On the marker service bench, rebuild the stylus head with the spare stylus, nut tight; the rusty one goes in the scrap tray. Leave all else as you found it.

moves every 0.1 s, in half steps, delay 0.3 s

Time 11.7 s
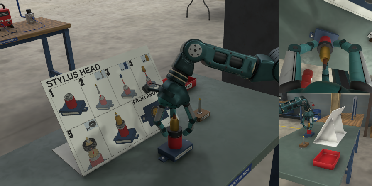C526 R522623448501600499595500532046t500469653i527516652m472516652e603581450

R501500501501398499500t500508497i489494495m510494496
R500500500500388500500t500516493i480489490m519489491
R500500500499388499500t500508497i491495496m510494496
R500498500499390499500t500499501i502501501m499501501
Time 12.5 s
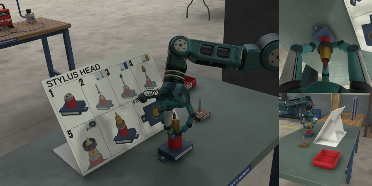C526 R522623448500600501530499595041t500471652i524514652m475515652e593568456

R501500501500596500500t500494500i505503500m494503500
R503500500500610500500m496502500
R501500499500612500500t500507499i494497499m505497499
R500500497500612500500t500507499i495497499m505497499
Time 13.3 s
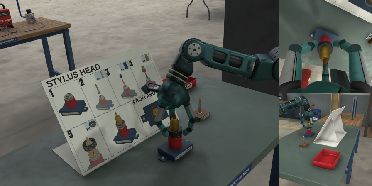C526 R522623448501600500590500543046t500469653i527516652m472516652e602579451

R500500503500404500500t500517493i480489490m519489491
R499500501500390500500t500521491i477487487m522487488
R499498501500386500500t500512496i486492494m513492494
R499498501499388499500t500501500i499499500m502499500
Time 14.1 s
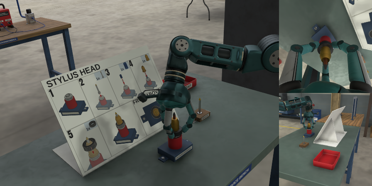C526 R522623448500600501533499594040t500472652i524514652m475514652e593568456

R501500501500590500500t500494500i506503500m494503500
R503500500500608500500t500495500m495503500
R501500499500612500500t500506500i496497500m504498500
R500500497500612500500t500506500i495497500m505497500
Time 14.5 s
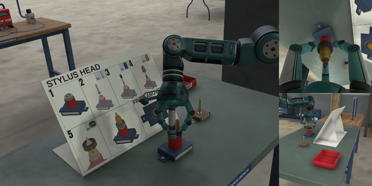C526 R522623448500600501526499597047t500468653i527516653m472516653e592566456

R500500497501600501500t500507500
R500500497501560501500t500502499i498499499m502499499
R500500500500512500500t500510496i488493495m512493495
R501500501500452500500t500517494i480488491m520488491
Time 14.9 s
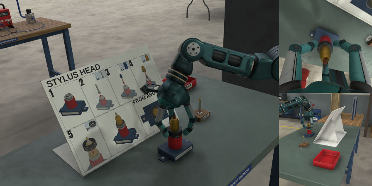C526 R522623448501600500588499547046t500469653i527516653m472516653e602579452

R501500501500408500500t500519492i477487489m522487489
R501500501500390500500
R501498501500386500500t500512496i485491494m515491494
R500498503500388500500t500503499i496497499m504497499
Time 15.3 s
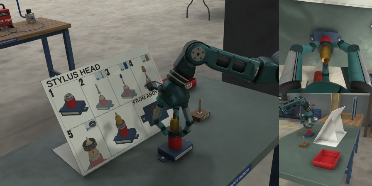C526 R522623448500600500589500545039t500473652i524514652m476514652e601579452

R500498503497398500500t500499500i501500500m499500500
R501498501497436500500t500498500i501501500m499501500
R500500500499482499500t500498500i502501500m499501500
R499500501499538499500t500498500i502501500m498501500
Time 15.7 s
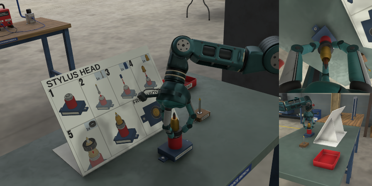C526 R522623448500600501538499593039t500473652i524514652m475514652e594570456

R501500501500584500500t500494500i505503500m495503500
R503500500500606500500t500493500i505503500m494504500
R501500499500610500500t500502500i498499500m502499500
R500500497500612500500
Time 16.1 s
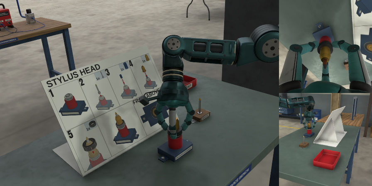C526 R522623448500600500523500597045t500469652i526515652m473516652e591565457

R500500497500606500500m504498500
R500500497501570501500t500505500i496498500m504498500
R501500499501522501500t500502500i499500500m501499500
R501500499500464500500t500506498i492496497m508495497
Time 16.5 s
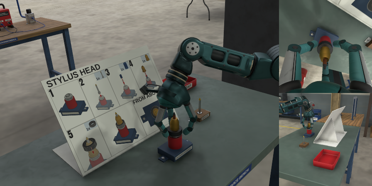C526 R522623448501600500586500551048t500468653i527516652m471516652e601579452

R501500501499416499500t500513495i482490492m517490493
R499500501500392500500t500519492i475486487m523487488
R499500501500386500500t500515494i481489491m518490492
R499498501500388500500t500505499i493496498m507496498
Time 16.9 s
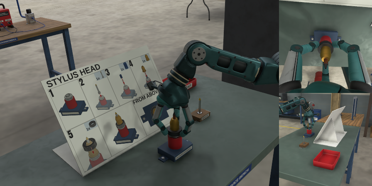C526 R522623448500600500594500533042t500471653i525515652m474515652e603580450

R499498501499394499500t500499500i501501500m499501500
R500498500497428500500t500498500i502501500m498501500
R500498500497470500500t500497500i503502500m498501500
Rt500497500m498501500
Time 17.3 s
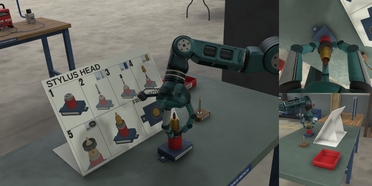C526 R522623448500600501541499591039t500472652i524514652m475514652e595570455

Rt500494500i505503500m496502500
Ri505503500m495503500
Rt500496500m497502500
R500502500500510500500
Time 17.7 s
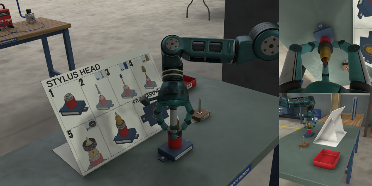C526 R522623448500600500510500600046t500469652i527515652m472516652e589562457

R500502503501548499500
R501502501501586499500
R501500499500606500500
R503498497501612501500t500502500i498499500m502499500
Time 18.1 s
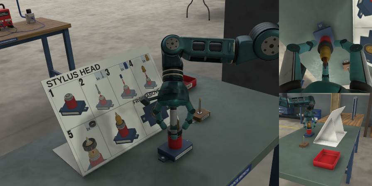C526 R522623448500600500513500599056t500464652i531518652m469518652e590563457

R501498499501612501500t500508500i493496500m507496500
R500500497499604501500t500502500i497498500m503498500
R499500499499566501500t500511496i486492495m514492495
R500500500501516501500t500503500i498499500m502499500
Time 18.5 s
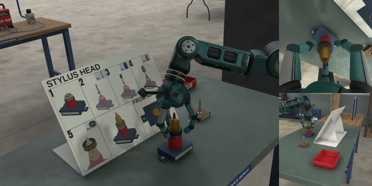C526 R522623448501600500575499566056t500464652i531518652m469518652e600577453

R500500500503456500500t500503501i501500501m498501501
R500500500501412499500t500505499i492495497m509495497
R500500500499392499500t500516493i478487489m522487489
R500500500499388499500i479488490m521488490
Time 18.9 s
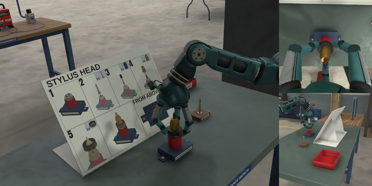C526 R522623448500600500597500524041t500471651i525514651m474515651e604581450

R500500500499388501500t500505499i494497498m506497498
R500498500497396500500t500498501i503502501m498501501
R500498500497432500500t500497501m497502501
R500500500499478499500t500497501i504502501m497502501
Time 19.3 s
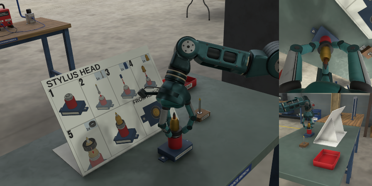C526 R522623448501600501557499582039t500472651i524514651m475514651e597574455

R500500503501536499500t500497500i503502500m497502500
R501500501501582499500t500494500i505503500m495503500
R504500498500604500500i504502500
R501498499499610501500t500502500i499499500m501499500
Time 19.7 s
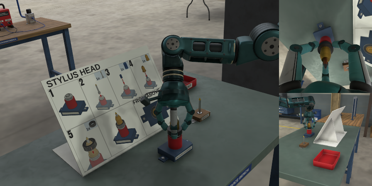C526 R522623448500600500511500599046t500469652i527515652m472516652e590562457

R501500499500612500500t500505500i496498500m504498500
R500502497500610500500m509495500
R499500499501574501500t500505500i496498500m504498500
Rt500504500i497498500m504498500
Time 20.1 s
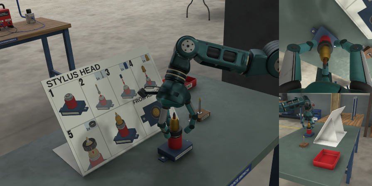C526 R522623448500600500572500569055t500465653i531518652m468518652e599576454

R500500500500468500500i497498500m500500499
R501502501500418500500t500506498i493496498m509495497
R501500501500394500500t500514494i483490492m518490492
R500500500500388500500t500516493i481489491m521488491
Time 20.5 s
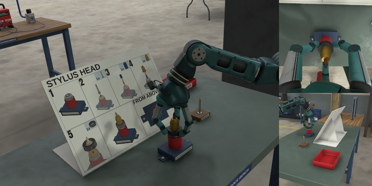C526 R522623448500600500597500523043t500471653i526515652m474515653e603581450

R499500501500388500500t500506498i493496497m508496497
R499498501499392499500t500498501i502501501m498501501
R500498500497424500500t500497501
R500498500497468500500t500497500i503502500m497502500
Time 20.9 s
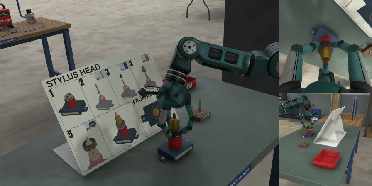C526 R522623448500600501560499580039t500473652i524514652m475514652e598574454

R500500503500524500500t500497500i503502500
R500500503501572499500t500495500i504503500m496502499
R503500500501602499500t500494500i504503500m495503500
R503498497500610500500t500499500i500500501m499500500
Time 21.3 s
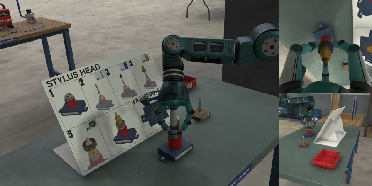C526 R522623448500600500513500599046t500469653i527515652m472516653e591565457

R501500499499612501500t500506499i496498500m503498500
R501502499500612500500t500506500m506497500
R500500497500582500500t500505500i495497500m504498501
R500500497501538501500t500504500i496498500m504498500
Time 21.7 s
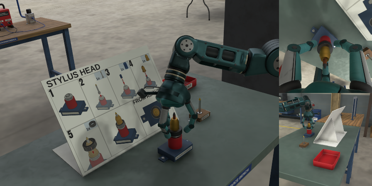C526 R522623448501600500569499572055t500464653i530518652m469518652e599576454

R500500500501480501500t500501500i499499500m501500500
R501502501500426500500t500509496i488493495m511493495
R501500501500396500500t500517493i479488489m520488490
R500500500500388500500t500518492i479488489m521488490
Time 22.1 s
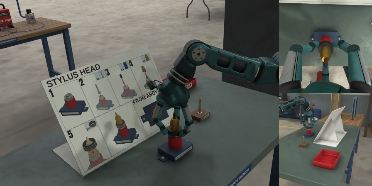C526 R522623448500600500597500524042t500471653i526515653m474515653e603581450

R499498501500388500500t500508498i490494497m509495497
R499498501499390499500t500499501i501501501m499501501
R500498500499416499500t500498501i502501501m498501501
R500498500499458499500t500497500i503502500m498501500
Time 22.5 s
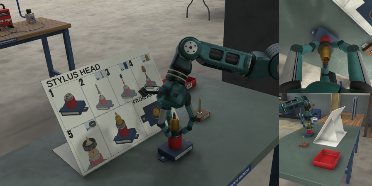C526 R522623448500600501563500577039t500472652i524514652m475514651e598575454

R500500500499512499500t500497500m498501500
R501500501500566500500t500496500i503502500m497502500
R503500503500598500500t500494500i505503500m495503500
R503498500500608500500m496502500
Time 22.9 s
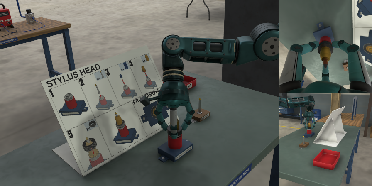C526 R522623448500600500510500599044t500470653i526515653m473516653e589562457

R501500499500612500500t500506500i495497500m505497500
R500502497500614500500t500506500i495497500m505497500
R499500499501592501500t500506500
R500498497501546501500t500504500i496498500m505497500
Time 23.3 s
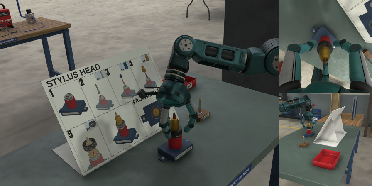C526 R522623448500600500566500575055t500464653i530518653m468518653e598575454

R501500499500492500500t500506498i493496498m507496498
R500502500500436500500t500513495i485491493m516491493
R501500501500402500500t500516493i480488490m519489490
R501500501500388500500t500514494i482490491m517490492
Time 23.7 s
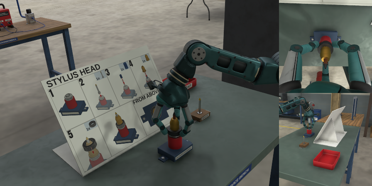C526 R522622448500600500597500522043t500471653i526515653m473515653e603581450

R499500501500386500500t500508497i490494496m509495496
R499498501500390500500t500501500i499500500m501500500
R500498500497408500500t500499500i501501500m499501500
R500498500497448500500t500498500i502501500m499501500
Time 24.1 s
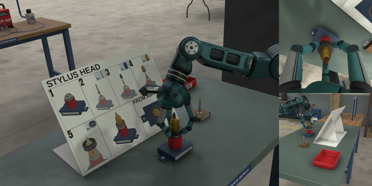C526 R522623448500600501567499574039t500473652i524514652m476514652e599576454

R499500501499500499500t500498500i502501500m498501500
R500500503501556499500t500497500i502501500m498501500
R501500501501592499500t500494500i506503500m495503500
R504500498500608500500t500494500m495503500
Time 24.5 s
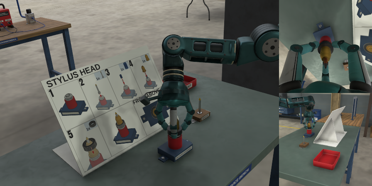C526 R522623448499600500511500599043t500471652i526515652m473515652e590563457

R501500499499612501500t500504500i496498500m504498500
R501500499499612501500t500504500i496498500m504498500
R500500497500598500500t500505500
R500500497501556501500t500505500i496498500m504498500
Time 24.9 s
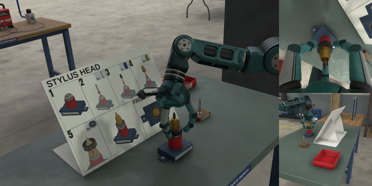C526 R522623448501600501563499577054t500465652i530517652m469518652e598574454

R499500499501504501500t500501500i498499500m502499500
R500500500501446499500t500508497i489493496m512493496
R501500501501406499500t500517493i477487489m522487489
R499500501500390500500t500521490i473485485m526485486
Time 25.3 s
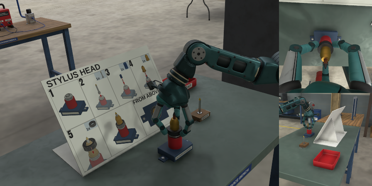C526 R522623448500600500597500523044t500470652i526515652m473516652e603581450

R499498501497388500500t500514495i483490492m517490492
R499498501497390500500t500502499i497498499m504498499
R500498500497402500500t500498501i502501501m499501501
R500498500499440499500t500498500i502501500m498501500
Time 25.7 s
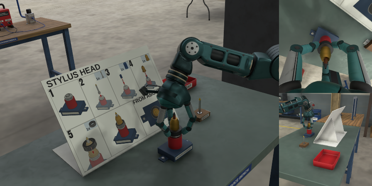C526 R522623448500600501570499572038t500472652i523514652m476514652e599576453

R500498500499478499500t500498500i502501500m498501500
Rt500497500i503502500m498501500
Rt500494500i506503500m495503500
hold
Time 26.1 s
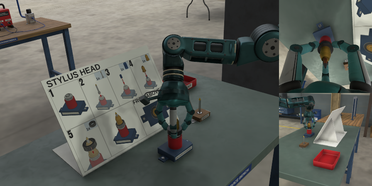C526 R522623448500600500511500599043t500470652i525515652m474515653e590562457

Ri504502500
R500500500500514500500
R499500501501552501500
R501502501501590499500
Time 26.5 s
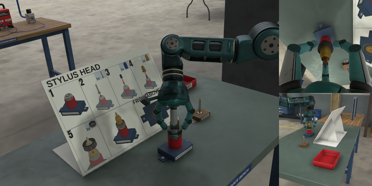C526 R522622448500600500510500600053t500465652i530517652m470518652e589562457

R503500500500608500500
R501500499500610500500t500502500i497498500m503498500
R503500497500612500500t500508500i496498500m508496500
R500500497501602501500t500509500i496498500m504498500
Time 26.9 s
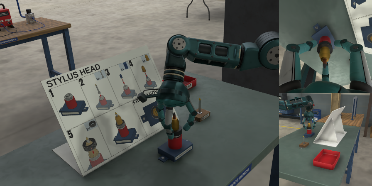C526 R522623448501600500544499590056t500464652i532518652m468518652e595571456

R500500497500562503500t500504500i496498500m504497500
R499500499500510500500t500499500i496498500m504498500
R501500501501452499500i496498500
R501500501501408499500t500506499i493496498m507496498
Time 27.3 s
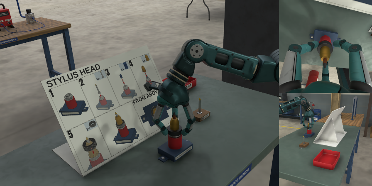C526 R522622448500600500595500531046t500470652i528516652m473516652e603580450

R499500501500390500500t500517494i481489491m519489490
R499500501499386501500t500520492i478487488m523487487
R499500501497388500500t500512495i486492493m515492492
R497498500497398500500t500500499i499499499m501499499
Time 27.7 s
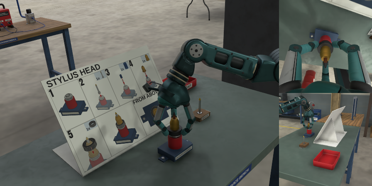C526 R523623448501600501585499553042t500470652i525515652m475514653e601579452

R500498500497434500500t500492501i507504501m493504501
R500498500497482500500t500491501i509505501m492505501
R500498500500540500500t500492501i509505501m492505501
R500500500501584499500t500497500i504502500m496502500
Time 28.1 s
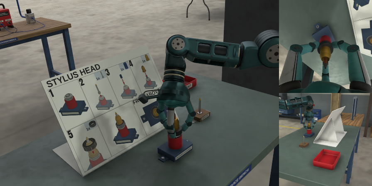C526 R522623448500600501521499598040t500471652i524514651m475514652e591565456

R501500499500604500500
R501498499500610500500t500503500i498499500m502499500
R501500499500612500500t500508500i493496500m507496500
R500500497500608500500t500503500i498499500m502499500
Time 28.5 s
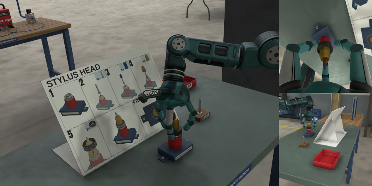C526 R522623448500600500541500591059t500462653i533519652m467519653e594570456

R500500497499570501500t500510497i487492496m514492496
R501500499501522501500t500503500i498499500m503498500
R501500501503462500500t500504501i497498501m503498501
R501500501501414499500t500502500i496497499m505497499
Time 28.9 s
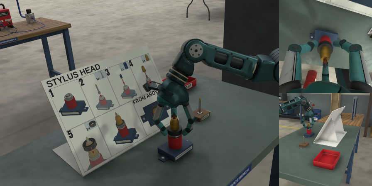C526 R522622448500600499596500526049t500468652i529517652m471516652e603581450

R499502501499392499500t500514494i482489492m519489491
R499502501499388499500t500516493i480488490m521488489
R499500501499388501500t500505499i493496498m507496498
R499498501499392501500t500498501i502501501m498501501
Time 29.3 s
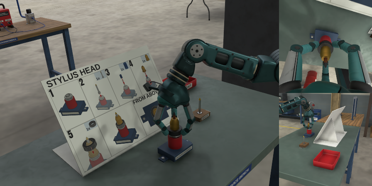C526 R522622448500600501586499550042t500471653i526515652m474515653e602579452

R500498500497426500500t500497501i503502501m497501501
R500500500499472499500t500497500i504502500m497502500
R501500501499530499500t500497500i503502500
R501500501500578500500t500494500i505503500m496502500
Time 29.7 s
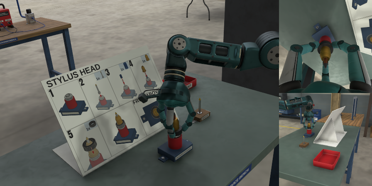C526 R522622448499600501523499597041t500471652i525514652m474515652e592566456

R503500500500602500500m496502500
R501498499500610500500t500502500i499500500m501499500
R501500499500612500500t500506500i496498500m505497500
R500502497500610500500m505497500
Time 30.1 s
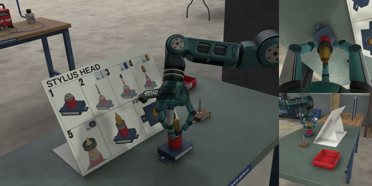C526 R522623448500600500537500593050t500467653i529517652m471517653e594569456

R500500497500578500500t500506500i496498500m505497500
R499500499501534501500t500501500i496498501m501500500
R500500500501476501500t500502499i499499500m503499499
R501500501500422500500t500511496i487492495m515491494
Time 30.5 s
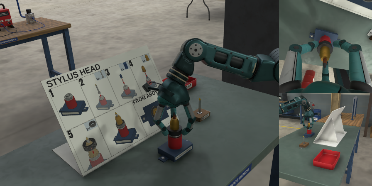C526 R522622448500600500593500536046t500469653i528516652m473516653e603580451

R500500503499394499500t500520491i477487487m525486487
R499500501500388500500t500519492i478487489m523487489
R499498501500388500500t500508497i491495496m510494496
R499498501500390500500t500498501i502501501m499501501
